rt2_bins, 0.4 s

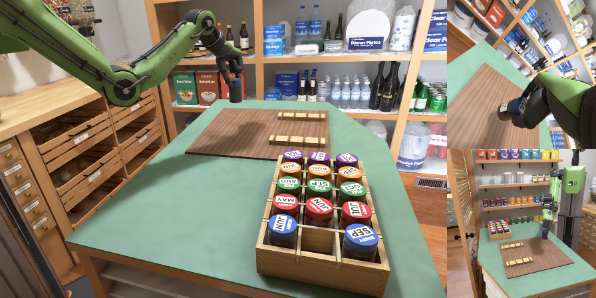R 652 -138 1066, 12 -25 -96, 91 42 0, 24, tips 15 20 124, 15 72 125, 7 45 63, -10 43 56. Base. Camera 115 -877 1293, 48 75 -46, 82 -57 -8

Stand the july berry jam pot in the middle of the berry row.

0 95 59 129 128 129 74 232 128 128 128 128 128 128 128 128 128 128 128 128 128 128 128
